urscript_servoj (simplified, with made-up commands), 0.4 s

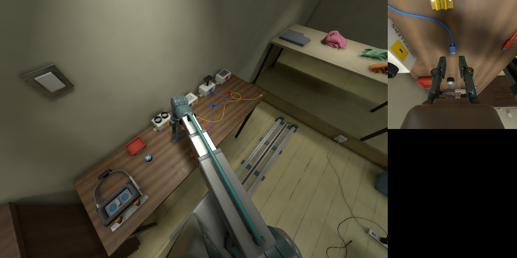R joints -70 91 78 78 13 -96 -109, 210 577 75, -24 0 -97, 0 -100 0, 28. Torso joints 593. Base. Camera 3 218 768, 37 37 -85, 70 -71 0
servoj([-1.2145, 1.5920, 0.078, 0.078, 0.2292, -1.6764, -1.9082])
rq_move(181)
set_torso([0.593])
set_base([0.000, 0.000, 0.0000])

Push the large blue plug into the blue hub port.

servoj([-1.2160, 1.5707, 0.078, 0.078, 0.2344, -1.6584, -1.9149])
set_base([0.000, 0.000, 0.0002])
